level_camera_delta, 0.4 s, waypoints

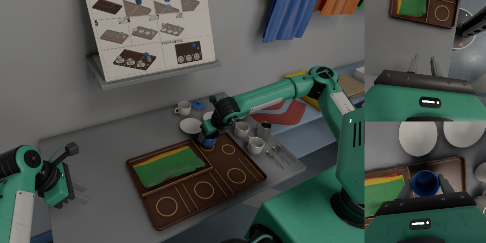R 163 714 739, -16 94 30, 88 0 47, 68. L -229 618 381, 43 87 23, 47 1 -88, 30. Base. Camera 774, 5 65 75, 100 -8 0

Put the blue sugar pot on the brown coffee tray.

R500518500500501500497 L500500500500500500500 B500500500
